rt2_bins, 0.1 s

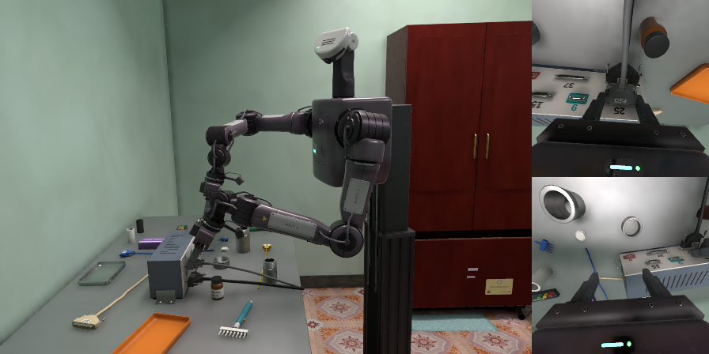R 509 -137 171, 24 5 -97, 20 97 10, 79. L 573 96 101, 50 -10 -86, 19 98 0, 54. Base. Camera 545 1244 566, -17 -97 -19, -98 18 -3

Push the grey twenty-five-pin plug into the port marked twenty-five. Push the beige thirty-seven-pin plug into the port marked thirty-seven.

0 127 128 128 128 128 128 72 127 128 128 128 128 128 102 128 128 128
